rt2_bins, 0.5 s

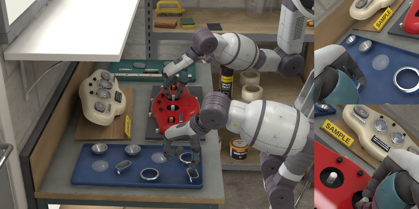R 492 -79 65, 4 0 -100, 98 18 4, 1, tips 22 43 153, 24 74 155, 9 55 79. L 457 386 68, -1 0 -100, -90 43 1, 41, tips 22 -16 153, 21 -100 155, 8 -54 93. Base. Camera 451 1592 925, 6 -88 -48, -100 -6 -1

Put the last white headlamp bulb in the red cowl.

0 128 128 133 128 128 128 244 129 125 128 127 132 128 128 128 128 128 128 128 128 128 128 166 128 128 128 128 128 128 128 128 128 128 128 128
